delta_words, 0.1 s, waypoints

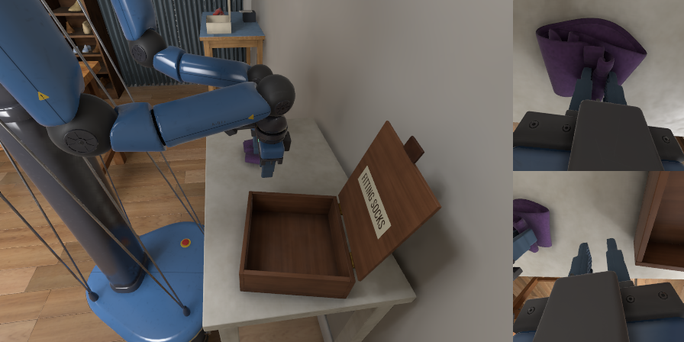R 31 432 502, -3 98 21, 12 21 -97, 24. L 12 497 679, -1 100 0, 8 0 -100, 20. Base. Camera 539, 1 66 75, 100 -1 0

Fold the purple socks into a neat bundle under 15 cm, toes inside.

R away 1 tipaway 0 L up 1 away 1 tipaway 0 close 1 B500500500
